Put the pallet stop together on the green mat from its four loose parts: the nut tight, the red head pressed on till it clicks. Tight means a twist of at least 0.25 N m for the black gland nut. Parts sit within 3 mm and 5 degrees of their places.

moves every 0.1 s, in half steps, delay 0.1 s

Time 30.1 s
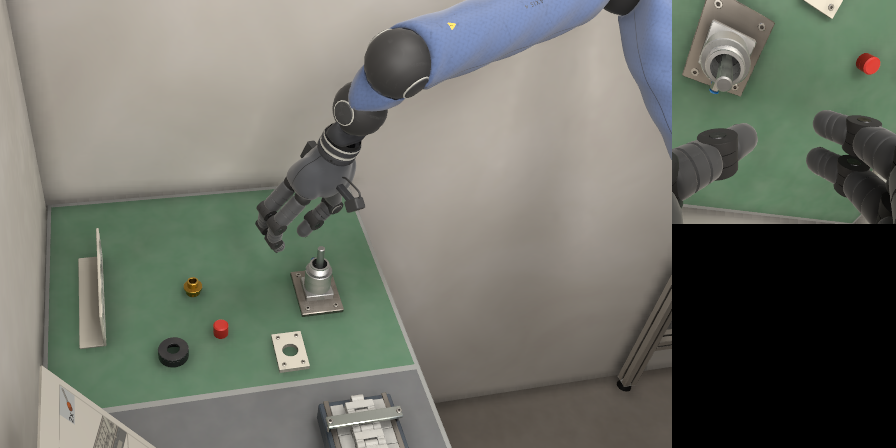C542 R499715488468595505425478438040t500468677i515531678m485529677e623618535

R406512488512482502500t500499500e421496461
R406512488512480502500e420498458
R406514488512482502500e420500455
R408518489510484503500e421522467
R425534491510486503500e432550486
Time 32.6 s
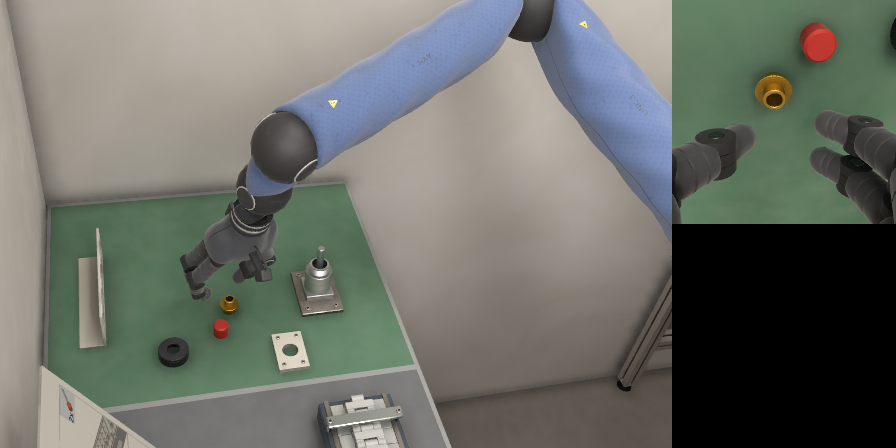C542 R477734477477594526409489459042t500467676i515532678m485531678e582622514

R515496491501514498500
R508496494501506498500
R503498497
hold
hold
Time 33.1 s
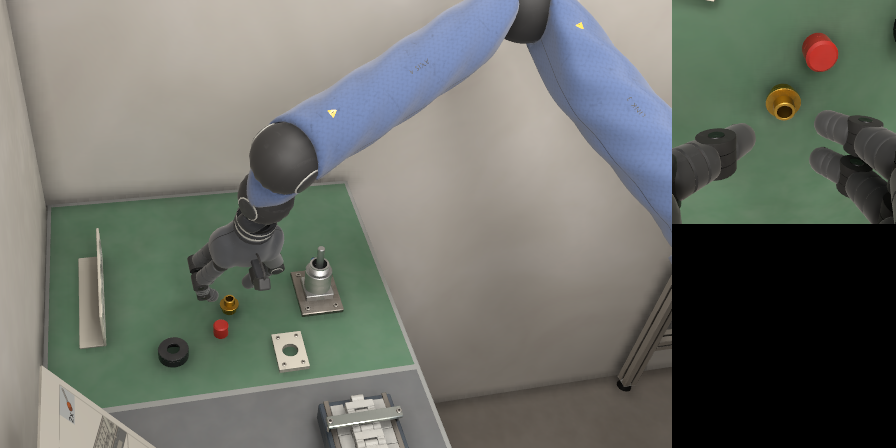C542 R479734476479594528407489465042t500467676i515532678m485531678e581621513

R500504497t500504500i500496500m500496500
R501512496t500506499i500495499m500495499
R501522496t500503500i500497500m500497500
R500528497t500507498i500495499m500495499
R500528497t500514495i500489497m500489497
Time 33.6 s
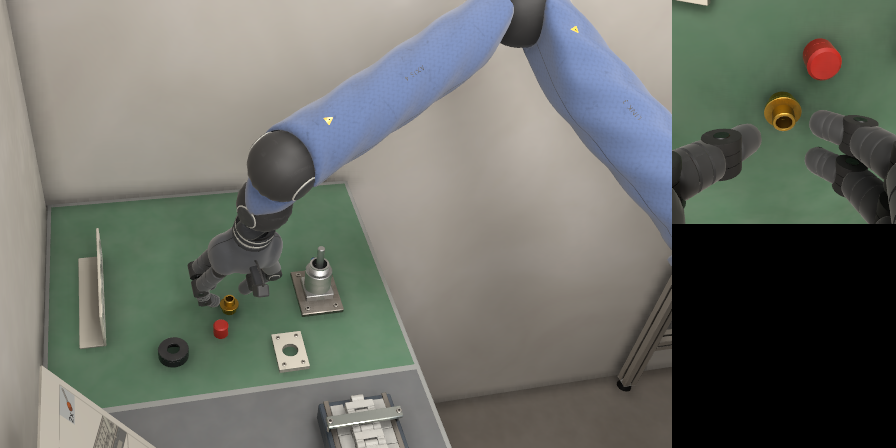C542 R479738476479594528407489465034t500471676i515528678m485527678e579623513

R503522497t500499501i500500501m500501501
R503512497i500503501m500504501
R503506497t500490504i500506502e497506500
Re498502499
R500500497i500501500
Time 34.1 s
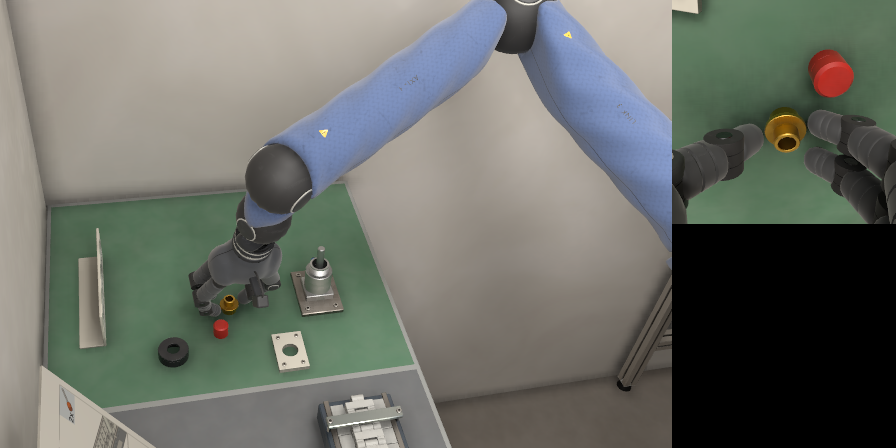C542 R479743476479594528407490465032t500473676i515527678m485527678e578626513

hold
R501500498
Rt500503500i500496500m500496500
Rt500504500i500495500
Rt500505500m500496500
Rt500505500i500495500m500495500
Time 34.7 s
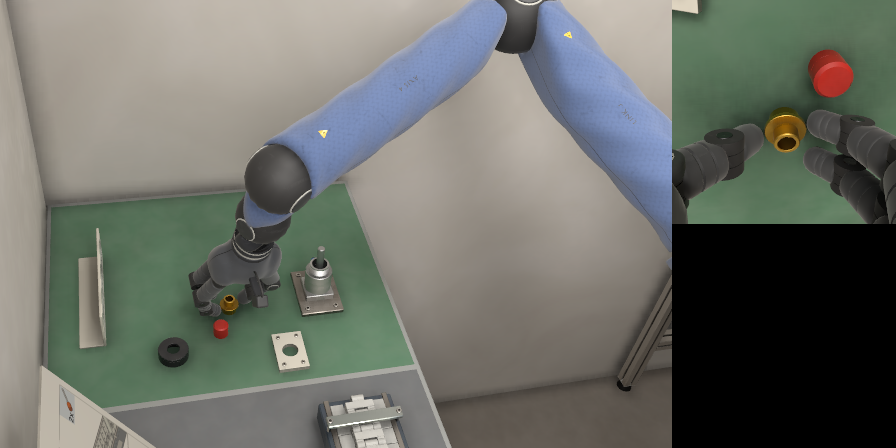C542 R479743476479594528407490465029t500474676i515525678m485525678e578626512

Rt500505500i500499500
Rt500499500m500496500
Rt500503499i500497499m500500499
Rt500505498i500495498m500499499
Rt500509497i500493498m500497498
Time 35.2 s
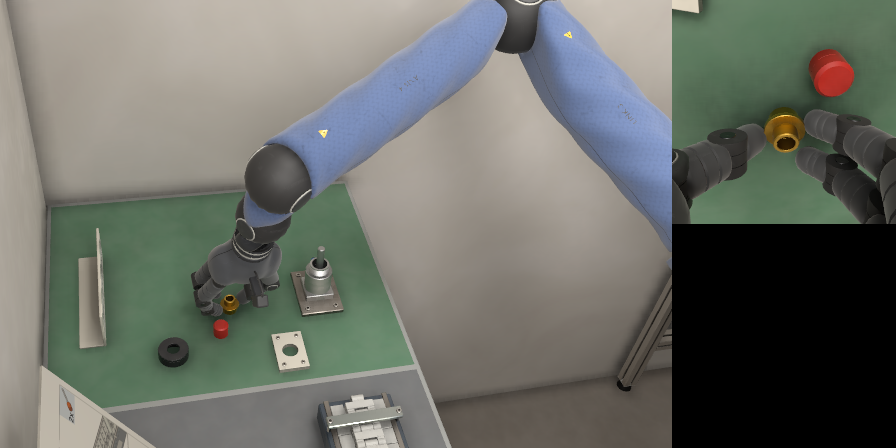C542 R479743476479594528407490465024t500475677i515524678m485520677e578626512

Rm500497499
R500498497
R500486497
R500470497
R503440497500498500500t500505499
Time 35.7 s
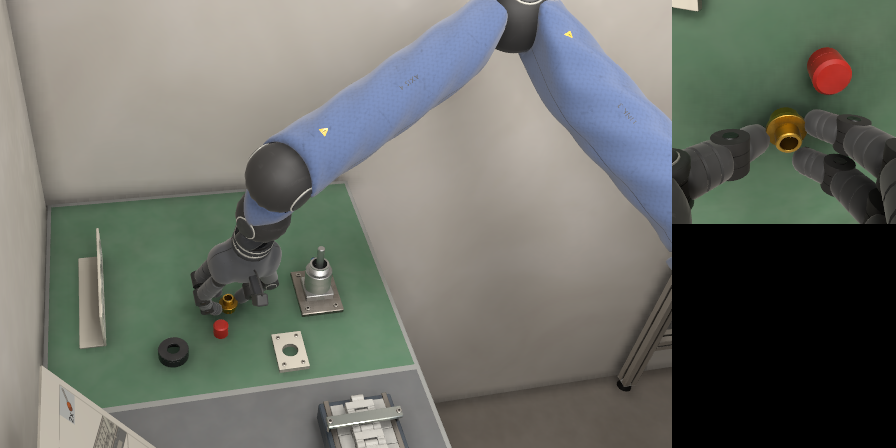C542 R479742476479594528407490465021t500478676i515524678m485518676e578625513

R504416498500494500500t500502500i500494499m500502501e526464500
R508402499498488499500t500503499i500494498e538458508
R516398503497478500500t500504499i500493498m500501501e552462519
R540414514497472500500t500505498m500499500e575474541
R568434524497468500500t500506498i500492498e597490558
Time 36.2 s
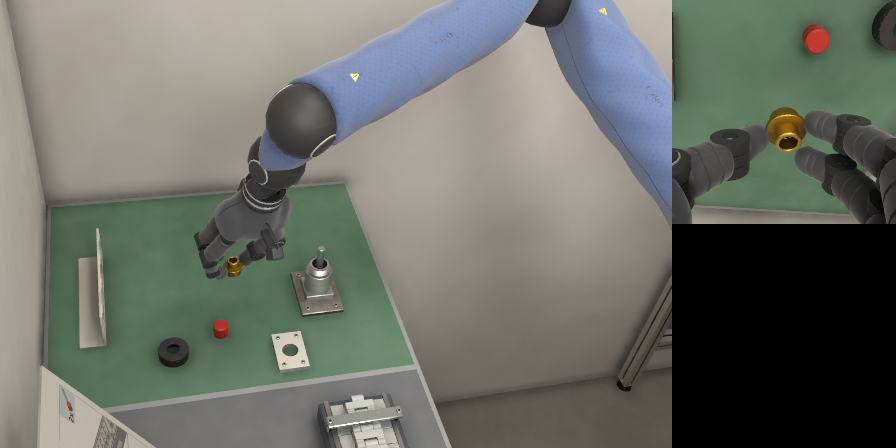C542 R481718477475594524412489453022t500477676i515524678m485519677e588615515

R587454530497466500500m500498499e610506571
R594468530499468502500t500507498i500491497m500498499e614518572
R593482532499472502500e609528569
R587494530500478500500e598534560
R572504523500486500500e577534545
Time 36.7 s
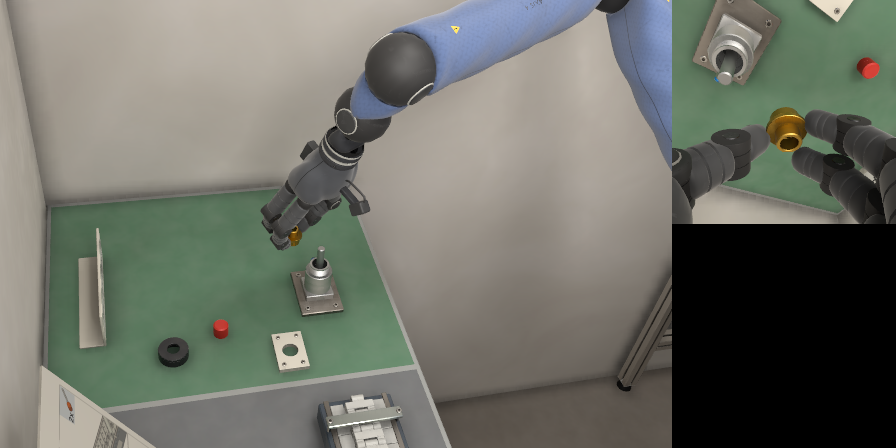C542 R505709485468594514430486430020t500478676i515524678m485517676e618616532

R553510515498492499500e554530531
R529514506
R510514500
hold
hold
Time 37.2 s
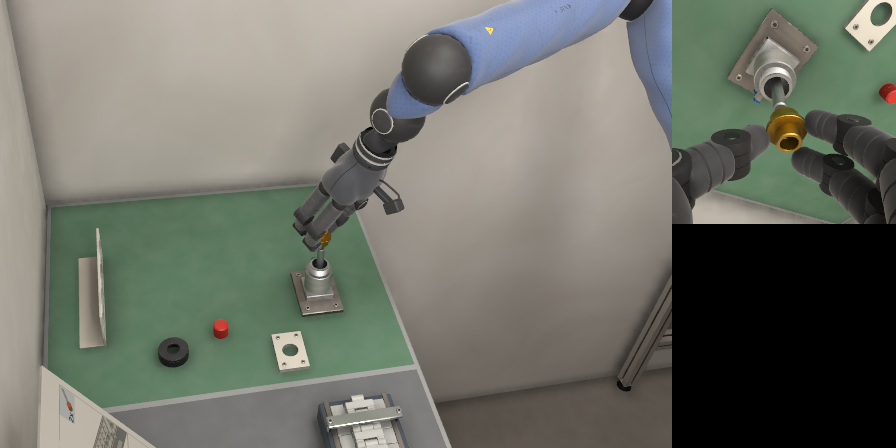C542 R514713488467594512434486427020t500478676i515524678m485517676e630622539

R504496498
hold
hold
hold
R500500497
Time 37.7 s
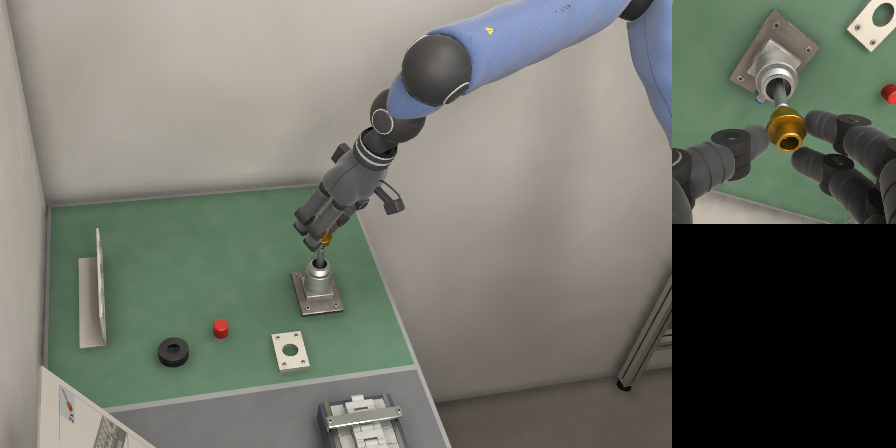C542 R515713489467594512433486427020t500478676i515524678m485517676e630622539

R501504498
R501508498498500499500
R501508498
R501508498
R503506497
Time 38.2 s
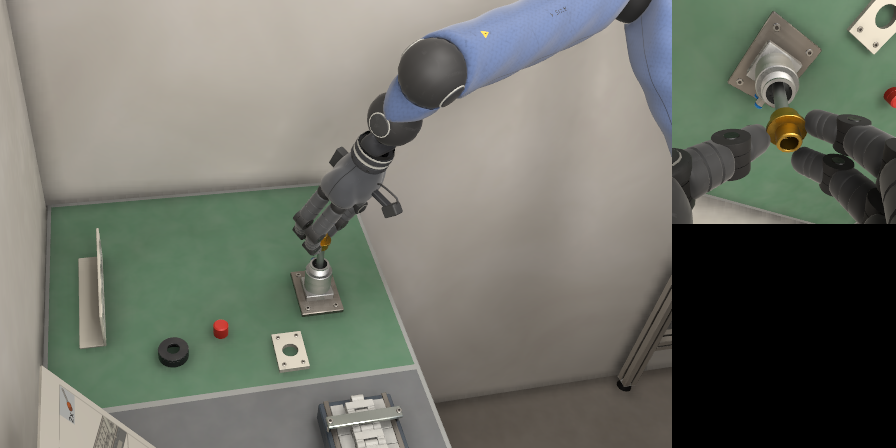C542 R514716489468594511433486427020t500478676i515524678m485517676e630623540

R503506497
R503508497
R503508497
R501508498
R501508498
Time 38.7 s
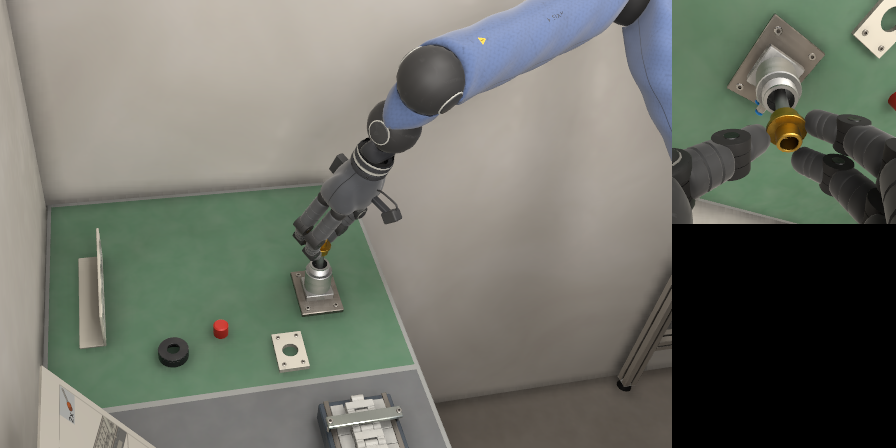C542 R515719489468594511433486427020t500478676i515524678m485517676e629625540

R501508496
R501506496
R501506498
R501508498
R501508498
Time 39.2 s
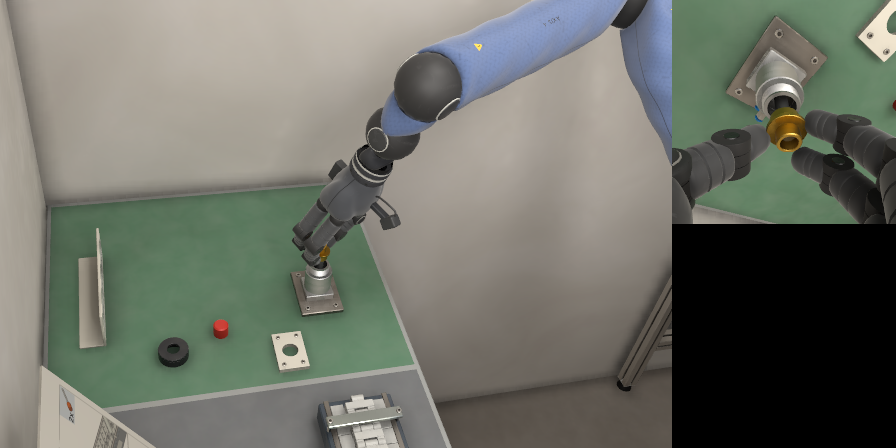C542 R515722489468594511433486427020t500478676i515524678m485517676e629627541

R503506497
R503506497
R501508498e502508504
R501508498e502508504
R501508496e502508504
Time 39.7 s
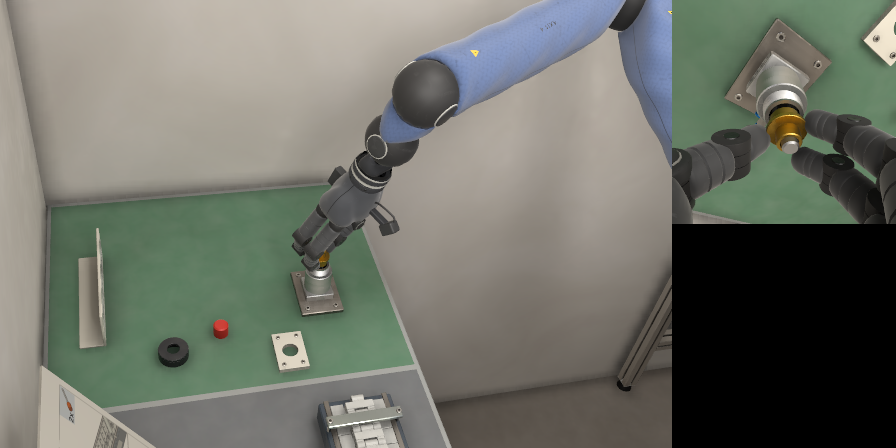C542 R515725489468594511433486427020t500478676i515524678m485517676e628628541

R501508496e502508504
R501506498e502508504
R501506498
R503506497
Rt500505498i500490496
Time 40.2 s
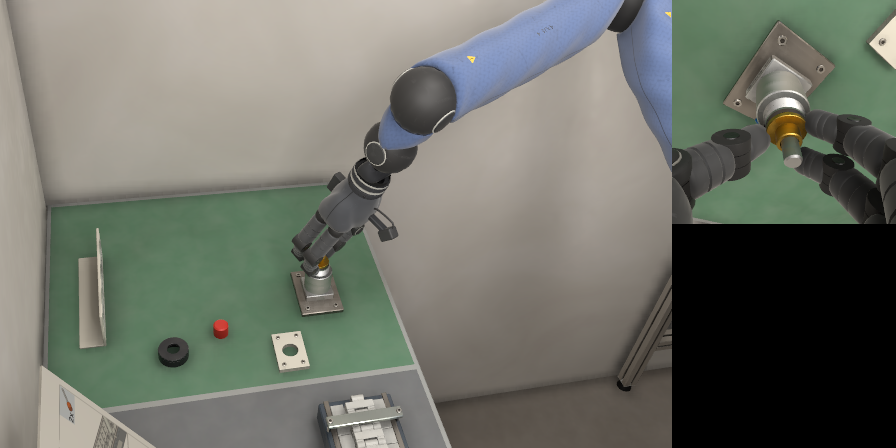C542 R515728489468594511433486427020t500478676i515524678m485517676e628628541

hold
hold
hold
R500496497t500503499i500495499
R500494497t500500501i500500501
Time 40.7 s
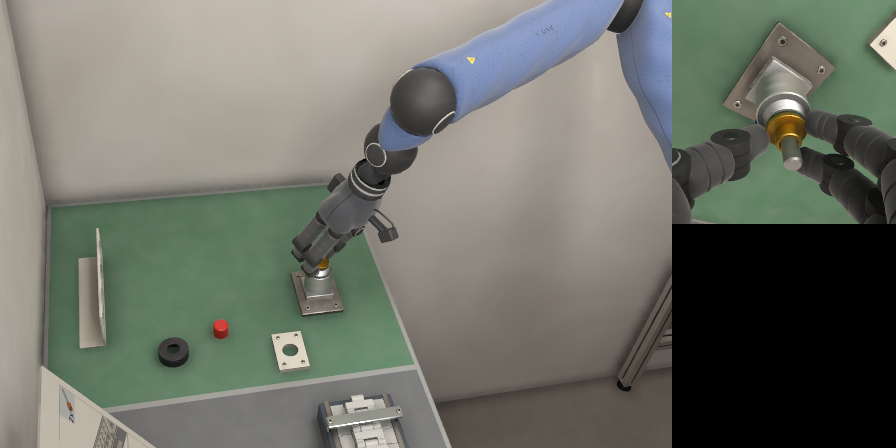C542 R515728489468594511433486427020t500478676i515524678m485517676e628629541

R503484497t500499500i500502500m500502500
R500468497t500497500i500503500m500503500
R492442491500496500500t500496499i500503499m500505500
R478428482503486497500t500490500i500509500m500512501e488462480
R452450464510464490500t500484500i500515500m500520501
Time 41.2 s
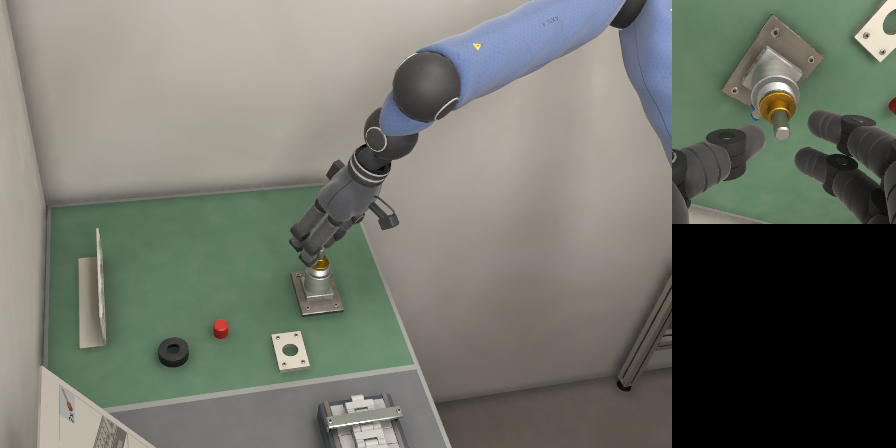C542 R513719488468594510435486425028t500474676i515527678m485520676e628626541

R426484445515442484500i500512500m500518501
R417508440516428480500t500491500m500512501e393468436
R420512443516420480500e398470432
R427512443514416480500e402478433
R431512446511416480500e406484431
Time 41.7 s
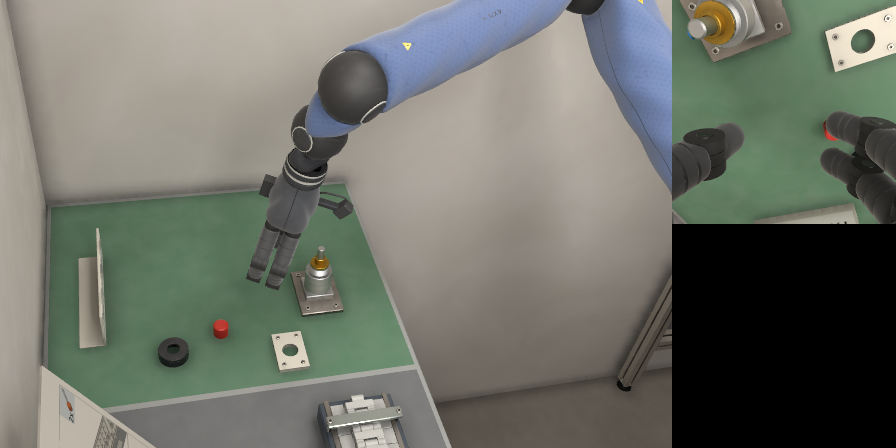C542 R493718474479598507491505401059t500459676i515540678m485540678e605614525

R429512447508416484500e412488428
R428512446507414485500e411492422
R426514445504414485500e409496415
R423518442501416486500e407500406
R425522444500426487500e409508405
